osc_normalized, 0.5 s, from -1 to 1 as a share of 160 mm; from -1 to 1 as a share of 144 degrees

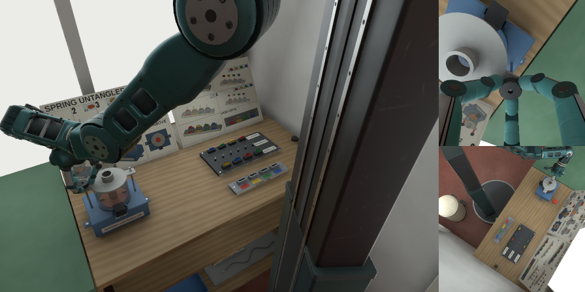R 474 -241 164, -1 -1 -100, 85 52 -1, 24, tips 0 -22 151, 16 9 151, -17 10 152. Base. Camera 107 386 759, -3 -80 -60, -100 4 0

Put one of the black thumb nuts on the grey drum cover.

[-0.002, -0.002, -0.004, 0.002, -0.004, 0.131, 0.63, 0.000, -0.094, 0.037, 0.111, 0.056, 0.055, -0.120, 0.079, 0.065, 0.000, 0.000, 0.000]
